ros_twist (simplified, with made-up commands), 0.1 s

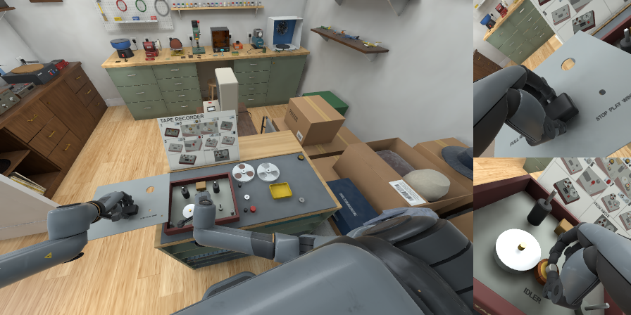R 469 18 46, 5 0 -100, 100 -5 5, 1, tips 17 32 107, 25 57 109, 6 44 71, -13 40 63. L 505 295 154, -1 0 -100, -99 14 1, 29, tips 18 -24 123, 26 -69 125, 6 -69 125, -14 -68 121. Base. Head -19 49. Camera 125 -25 753, 62 -22 -75, -33 -94 0

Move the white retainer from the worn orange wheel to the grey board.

right_twist: {linear: {x: 0.000, y: 0.000, z: 0.000}, angular: {x: 0.00, y: 0.00, z: 0.00}}
right_gripper: {position: 0.000}
right_thumb: {thumb_x: -0.007, thumb_y: -0.025, thumb_z: 0.026}
right_index: {index_x: 0.000, index_y: 0.018, index_z: 0.030}
right_middle: {middle_x: 0.000, middle_y: 0.000, middle_z: 0.000}
right_ring: {ring_x: 0.000, ring_y: 0.000, ring_z: 0.000}
left_twist: {linear: {x: 0.000, y: 0.000, z: 0.000}, angular: {x: 0.00, y: 0.00, z: 0.00}}
left_gripper: {position: 0.014}
left_thumb: {thumb_x: 0.000, thumb_y: 0.000, thumb_z: 0.000}
left_index: {index_x: 0.000, index_y: 0.000, index_z: 0.000}
left_middle: {middle_x: 0.000, middle_y: 0.000, middle_z: 0.000}
left_ring: {ring_x: 0.000, ring_y: 0.000, ring_z: 0.000}
cmd_vel: {linear: {x: 0.000, y: 0.000}, angular: {z: 0.00}}
head: {pan: 0.00, tilt: 0.00}
